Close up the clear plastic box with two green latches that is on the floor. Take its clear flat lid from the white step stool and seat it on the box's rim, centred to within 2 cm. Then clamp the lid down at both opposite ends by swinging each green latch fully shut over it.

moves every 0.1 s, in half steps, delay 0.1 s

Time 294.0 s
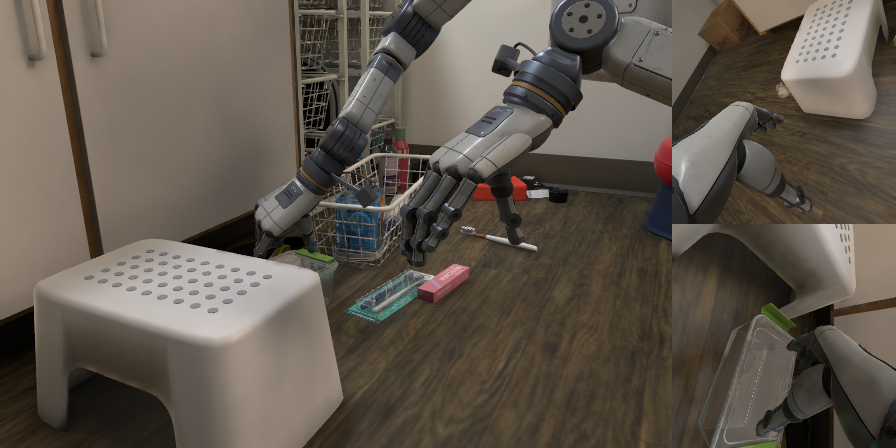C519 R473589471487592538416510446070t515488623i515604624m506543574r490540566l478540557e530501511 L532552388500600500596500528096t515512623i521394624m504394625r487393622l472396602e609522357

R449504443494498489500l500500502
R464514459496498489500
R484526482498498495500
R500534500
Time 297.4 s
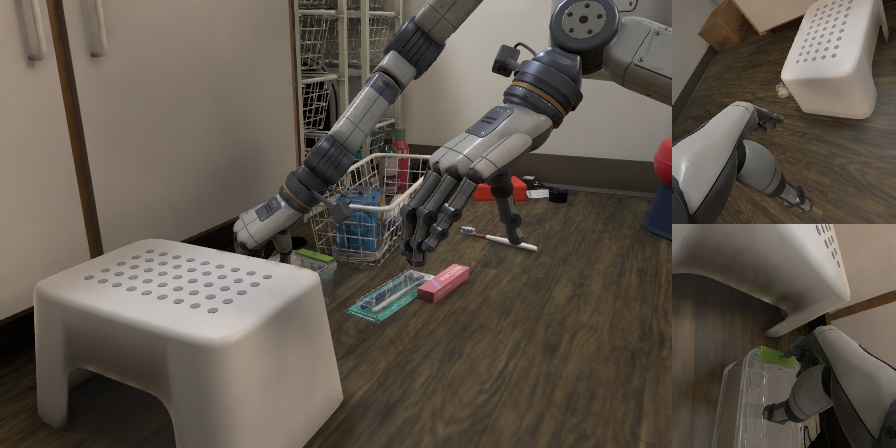C519 R466594463484595526410497457048t512504625i514591627m506544567r490541559l478541554e532508504 L532552388500600500596500528096t515512623i521394624m504394625r487393622l472396602e609522357

Rr500500501
R506514507m500500501l500500501
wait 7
R507488508500502500500
R510462507499500502500t503497500i501502500m500500501r500500501e499476535
R518434504497496503500t501490499i500508498m500500504r500499503l501499502e503460552
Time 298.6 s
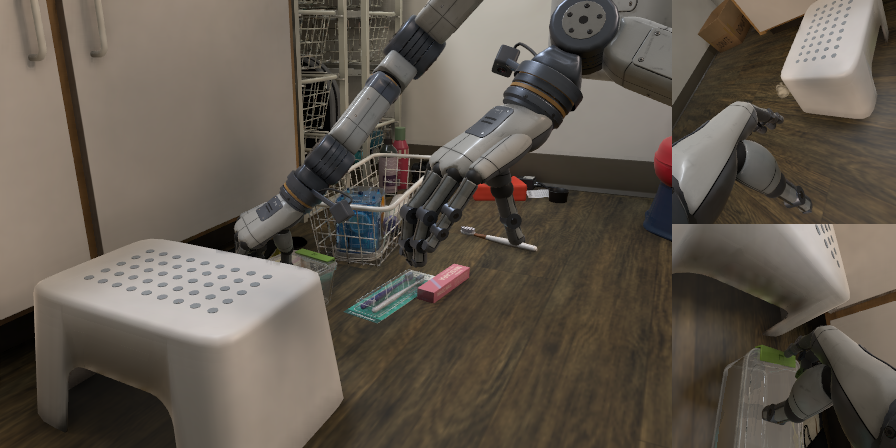C519 R467592464484595526409497458049t514504625i515591627m506544568r490541560l478540555e532506507 L532553388501600500596500528096t515512623i521394624m504394625r487393622l472396602e609522357

R533420504495494502500t500485498i500514497m500500506r500498504l501498503e511452562
R546418506496492500500t500487498i500512497
R553420505496492498500r500500502l500500502
R545436503496494498500r500500502
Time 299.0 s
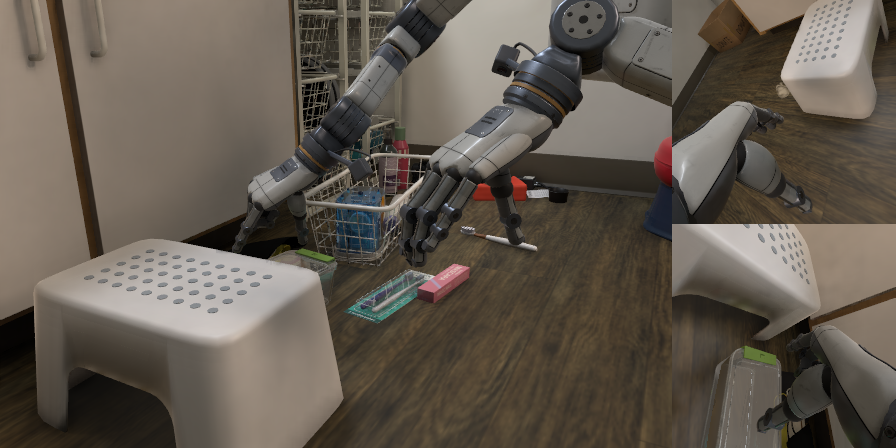C519 R473577465481596523411494454069t515490624i515604624m506544573r490540564l479538558e534499517 L532552388500600500596500528096t515512623i521394624m504394625r487393622l472396602e609522357

R532454502496496498500
R517478501r500500501l500500501
R505494503500498500500l500500501
hold
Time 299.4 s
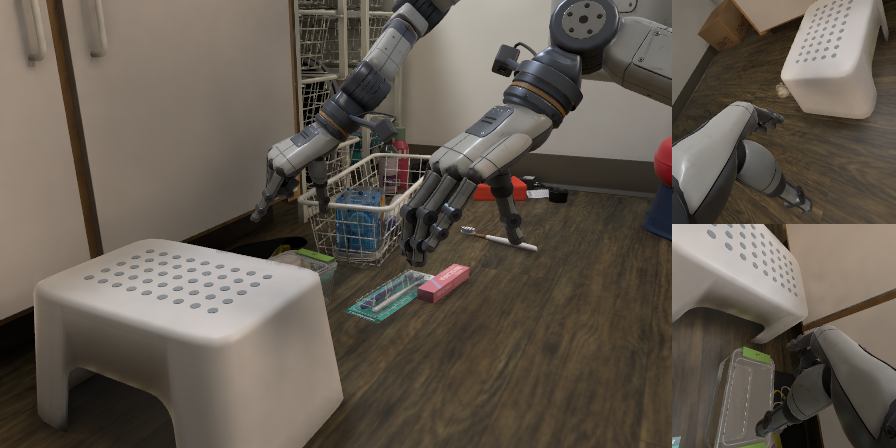C519 R481567465481596520413493452071t515488623i515604624m506544574r490540566l479539559e537492524 L532552388500600500596500528096t515512623i521394624m504394625r487393622l472396602e609522357

R500500500
hold
hold
hold
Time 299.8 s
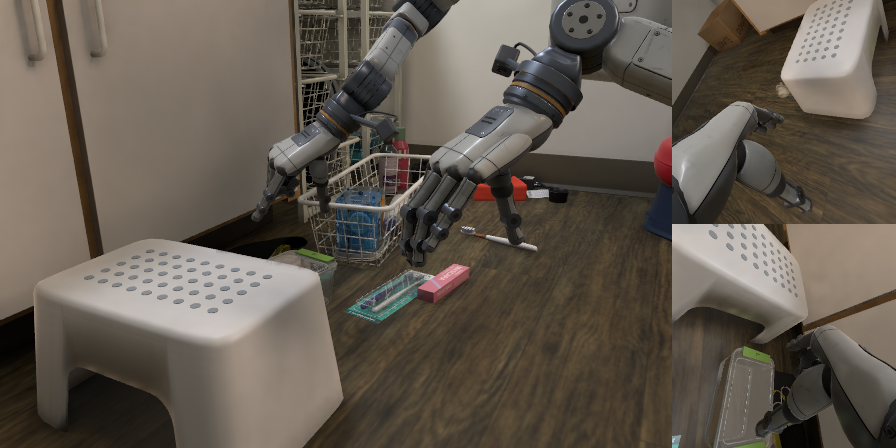C519 R481567465481596520413493451071t515488623i515604624m506544574r490540566l479539560e537492524 L532552388500600500596500528096t515512623i521394624m504394625r487393622l472396602e609522357

hold
hold
hold
hold
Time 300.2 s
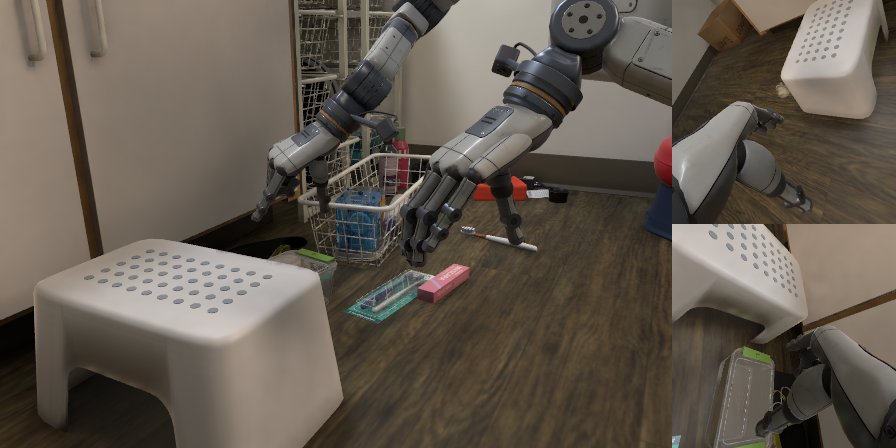C519 R481567465481596520413493451071t515488623i515604624m506544574r490540566l479539560e537492524 L532552388500600500596500528096t515512623i521394624m504394625r487393622l472396602e609522357

hold
hold
hold
hold
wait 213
done
